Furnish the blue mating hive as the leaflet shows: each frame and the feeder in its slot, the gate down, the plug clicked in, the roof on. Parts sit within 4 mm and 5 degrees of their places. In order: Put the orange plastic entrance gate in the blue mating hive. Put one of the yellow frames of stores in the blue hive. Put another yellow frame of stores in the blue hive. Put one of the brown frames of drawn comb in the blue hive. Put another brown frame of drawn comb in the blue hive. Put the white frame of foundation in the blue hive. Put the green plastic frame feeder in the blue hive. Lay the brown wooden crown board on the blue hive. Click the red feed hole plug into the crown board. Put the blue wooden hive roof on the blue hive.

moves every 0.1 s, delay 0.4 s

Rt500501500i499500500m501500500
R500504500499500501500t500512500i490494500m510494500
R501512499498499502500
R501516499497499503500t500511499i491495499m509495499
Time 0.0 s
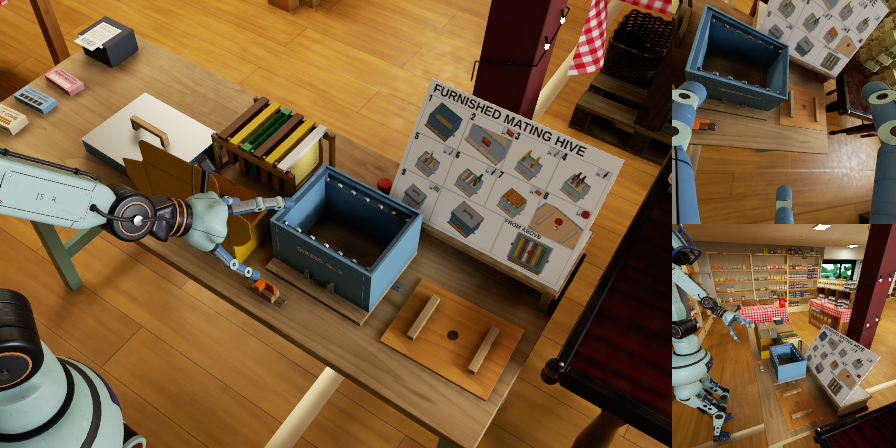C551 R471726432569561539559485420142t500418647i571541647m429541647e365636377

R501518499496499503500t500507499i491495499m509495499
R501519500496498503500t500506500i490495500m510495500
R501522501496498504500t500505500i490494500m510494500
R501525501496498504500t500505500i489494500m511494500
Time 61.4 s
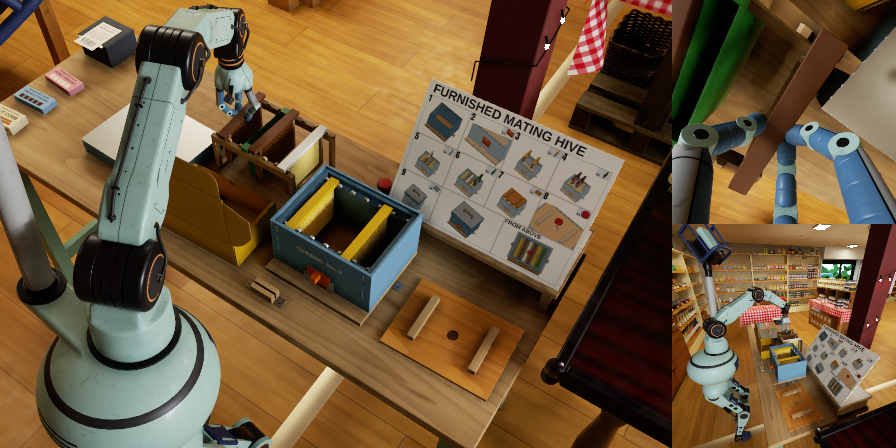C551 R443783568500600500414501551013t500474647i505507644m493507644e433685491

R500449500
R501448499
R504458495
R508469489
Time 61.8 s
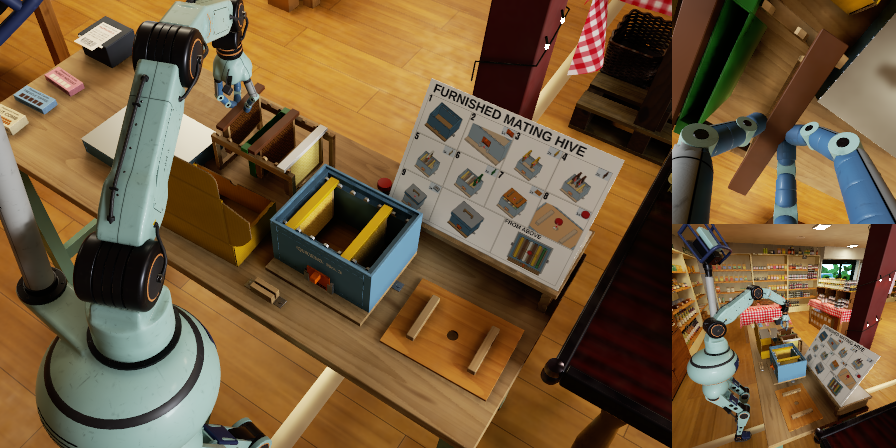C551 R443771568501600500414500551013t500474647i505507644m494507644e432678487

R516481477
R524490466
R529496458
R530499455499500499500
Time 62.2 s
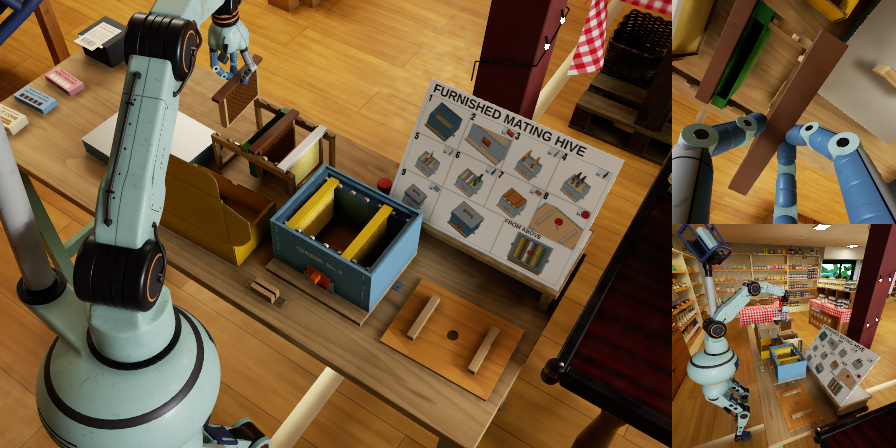C551 R444751567501600500414500551013t500474647i505507644m494507644e432671482

R531500454
R531500455499501499500
R531501455
R530501456499500499500
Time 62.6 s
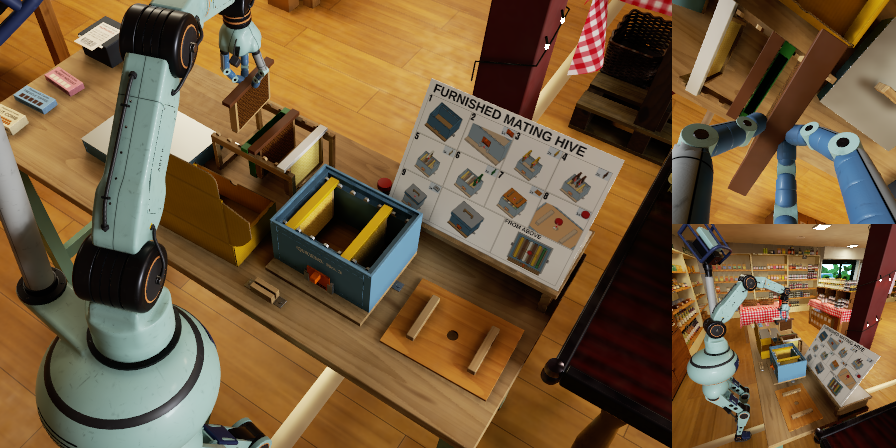C551 R455747551501600500414500551013t500474647i505507644m494507644e436659469

R531500456
R531500455499500499500
R531501455
R531501455498501499500
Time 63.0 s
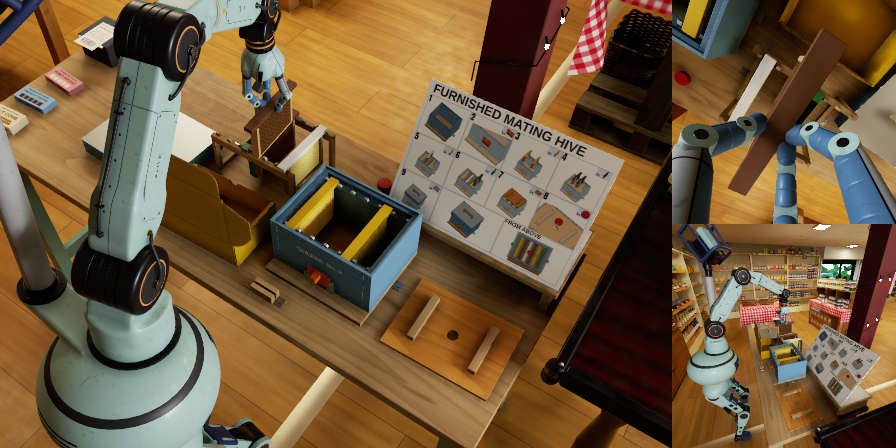C551 R469748531502600500414502551013t500474647i505507644m494507644e440651456

R530500456
R529501458499500499500
R524501465
R519500473499500499500
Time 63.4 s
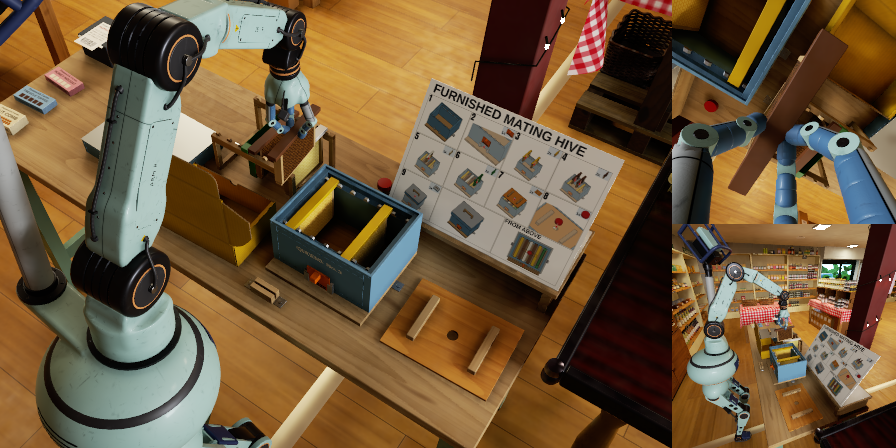C551 R483748512503600499414502551013t500474647i505507644m494507644e442646445

R510500485
R503500496
hold
hold
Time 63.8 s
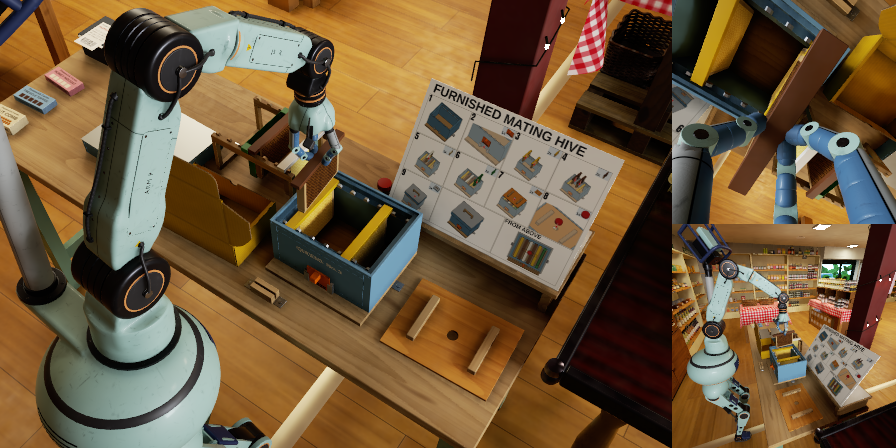C551 R495749495503600499414503552013t500474647i505507644m494507644e443644439

R500507500497503500500
R500516499495505501500
R500530500496504501500
R500542500498502500500
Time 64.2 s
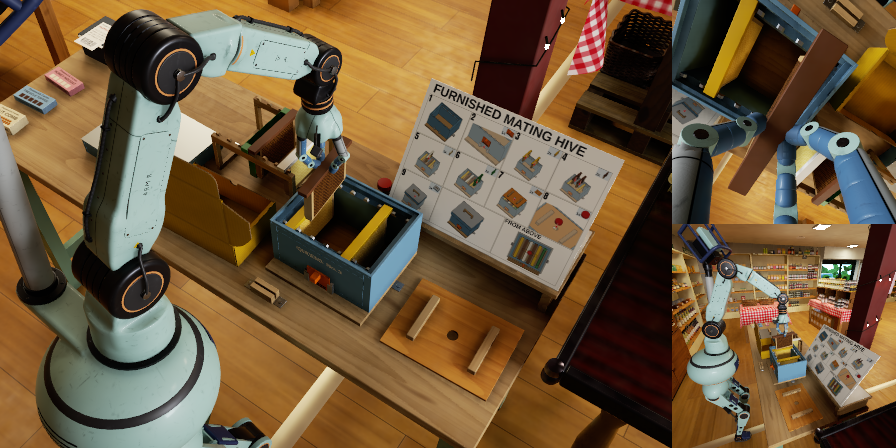C551 R496749492504600498414504552013t500474647i505507644m494507644e443644439

R500547499
R500546499
R500538500
R499526500
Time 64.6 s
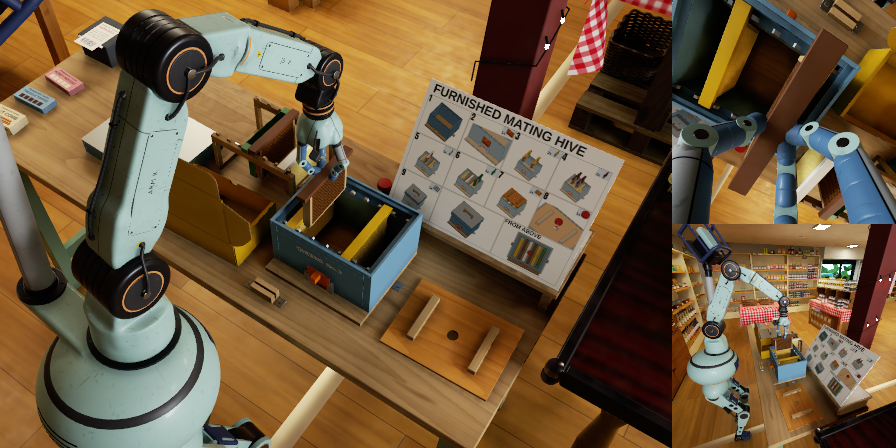C551 R496759492503600492417506556013t500474647i505507644m494507644e448649445

R499512499
R500503499
R500500500
hold
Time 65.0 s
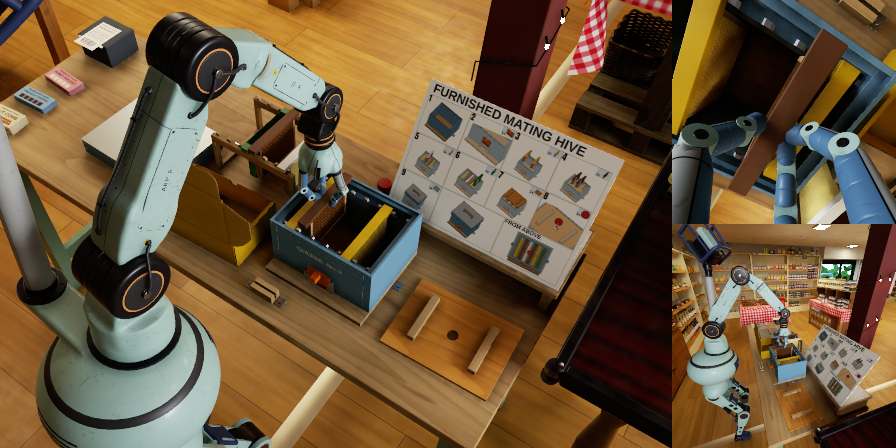C551 R497777492503600492417507556013t500474647i505507644m494507644e454655452

hold
R500502500501500499500
R501504500502500499500
R500504499
R499504499
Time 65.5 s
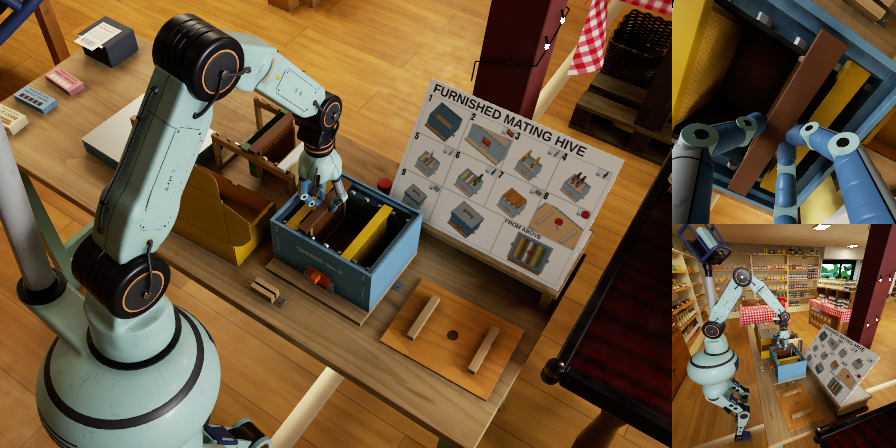C551 R496779492503600492417507556013t500474647i505507644m494507644e454655452

R499504500
R500505500499500501500
R500506500498500501500
R500508500498500501500
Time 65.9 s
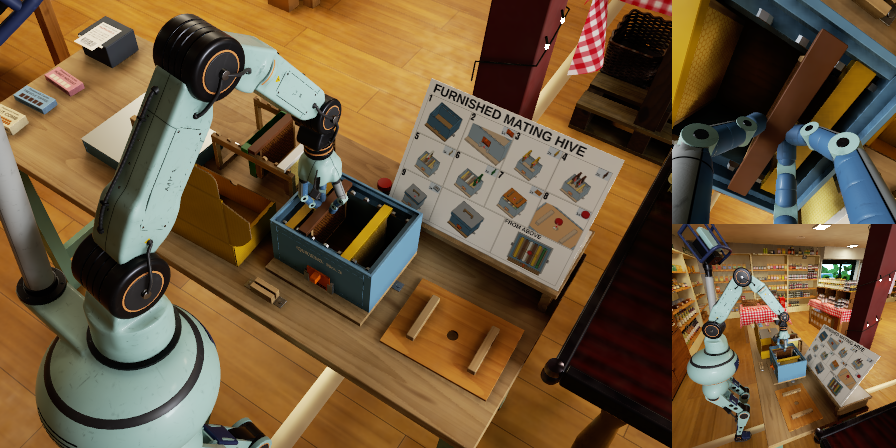C551 R497780492504600494418507556013t500474647i505507644m494507644e455655452

hold
hold
hold
R500500500
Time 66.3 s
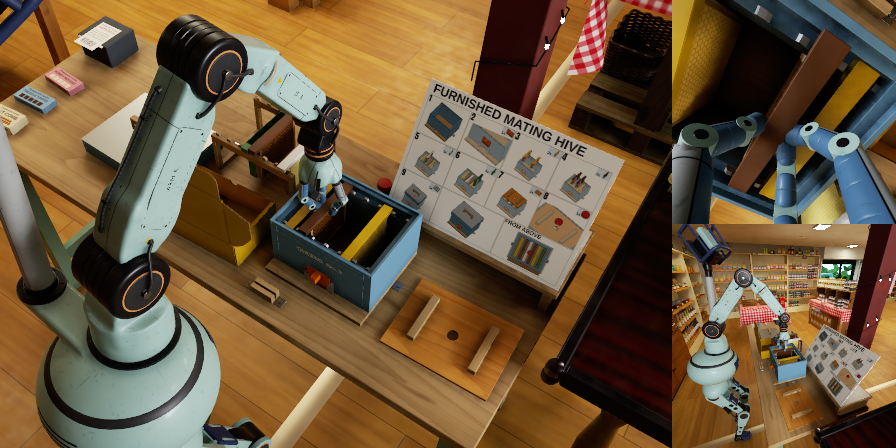C551 R497782492503600492417507556013t500474647i505507644m494507644e456657454

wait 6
Ri487488489m513489490
Rt500518492i488489490m511490491
Rt500513494i497494495m503495495
Rt500503498i512502501m489503501
Rt500497500i521508503m480508503
Rt500497500i523508504m478508504
Rt500497500i519508503m479509504
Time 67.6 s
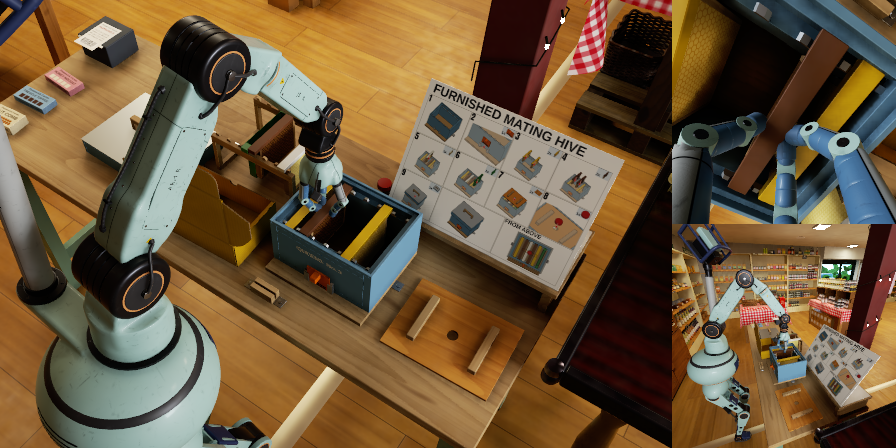C551 R497783492502600492417507556013t500474647i505507644m494506644e456657454

Ri513508501m483509503
Ri509508501m486510503
Rt500501500m488510503
Rt500501500i504507502m490510503
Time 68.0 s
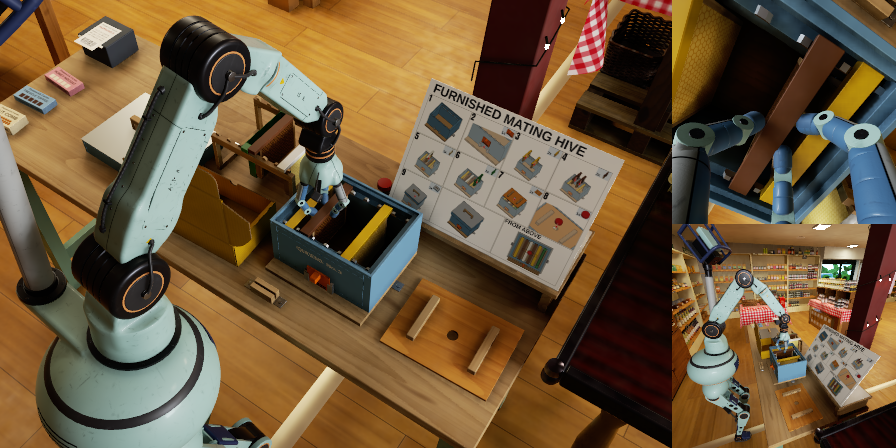C551 R497783492503600492417507556037t500471647i525511646m479509645e456657454

Ri503507502m490511503
Ri502508502m491512504
Ri501508502
R498500503t500497500i503510502m489514503
R497490502m489515503
R497479503502499499500i502510501m490516502
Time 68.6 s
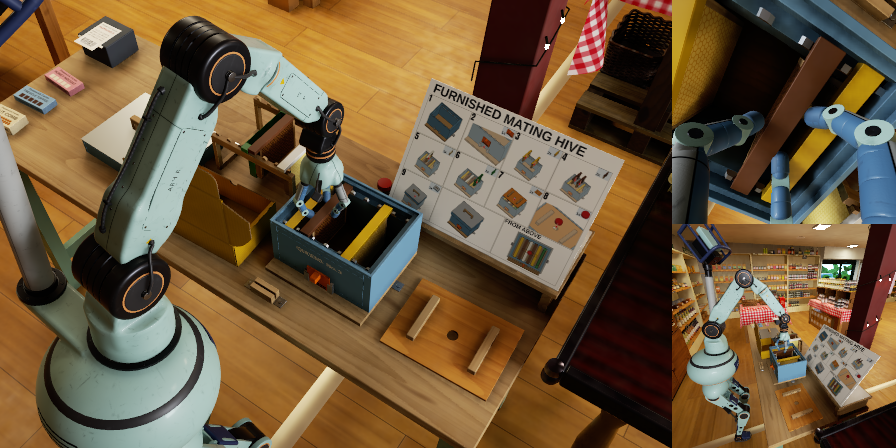C551 R497783492503600492417507556043t500471647i529513646m474511645e456657454

R498469508507499495500
R499465513512499492500i498499500m501503500
R500469519514498491500i497494499m507492499
R500477525515498490500m508490498
